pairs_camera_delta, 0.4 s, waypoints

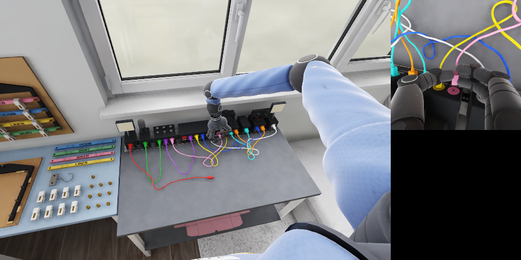R 155 52 1175, 22 66 72, -95 33 0, 4, tips 0 -15 159, 15 9 160, -15 13 160. Base. Head -16 49. Camera 961, 4 -66 -75

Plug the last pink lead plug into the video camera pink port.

position x=-1 y=-5 z=+8 rotation rx=+0.2 ry=+0.0 rz=-0.1 grip=-4 thumb thumb_x=+0 thumb_y=+20 thumb_z=-14 index index_x=+0 index_y=-15 index_z=-10 middle middle_x=+0 middle_y=-19 middle_z=-10 | base forward=+0 left=+0 turn_left=+0.0
